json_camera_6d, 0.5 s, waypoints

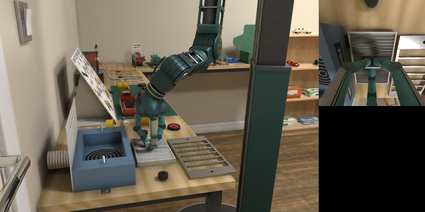R -26 112 855, 0 95 31, 95 9 -29, 10, tips 0 -12 153, 11 7 153, -13 8 153. Base. Camera 401, 0 -95 -30
{"arm": {"position": [-0.026, 0.112, 0.855], "rotation": [0.305, -0.294, 0.906, 0.952, 0.092, -0.291], "gripper": 0.010, "thumb": [0.000, -0.012, 0.153], "index": [0.011, 0.007, 0.153], "middle": [-0.013, 0.008, 0.153]}, "base": [0.000, 0.000, 0.000]}

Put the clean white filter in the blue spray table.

{"arm": {"position": [-0.026, 0.112, 0.855], "rotation": [0.305, -0.294, 0.906, 0.952, 0.092, -0.291], "gripper": 0.000, "thumb": [0.000, 0.003, 0.147], "index": [-0.004, -0.003, 0.145], "middle": [0.002, -0.001, 0.144]}, "base": [0.000, 0.000, 0.000]}
